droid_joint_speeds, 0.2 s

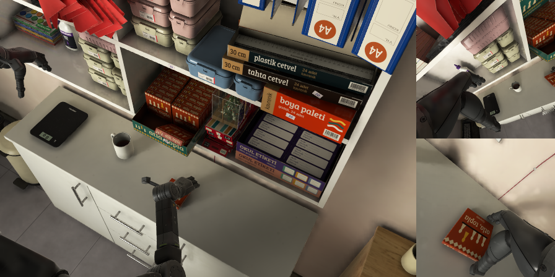R joints 37 19 -45 70 13 -60 44, 584 -167 23, 0 0 -100, 99 -11 0, 96, tips 15 -18 120, 21 110 122, 4 112 122, -13 113 118, -28 110 98. L joints 144 42 -109 88 103 -84 43, 475 224 608, 0 0 -100, -100 0 0, 96, tips 15 12 123, 21 -106 124, 4 -106 125, -13 -107 122, -28 -104 102. Torso joints 382. Camera -74 -583 1470, 54 24 -81, 42 -91 0

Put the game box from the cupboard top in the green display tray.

[-0.02, -0.03, -0.01, -0.09, -0.03, 0.08, 0.01, 0.00, 0.000, 0.000, 0.000, 0.000, 0.000, 0.000, 0.000, 0.000, 0.000, 0.000, 0.000, 0.000, 0.000, 0.000, 0.000, 0.00, 0.00, 0.00, 0.00, 0.00, 0.00, 0.00, 0.00, 0.000, 0.000, 0.000, 0.000, 0.000, 0.000, 0.000, 0.000, 0.000, 0.000, 0.000, 0.000, 0.000, 0.000, 0.000, 0.000]
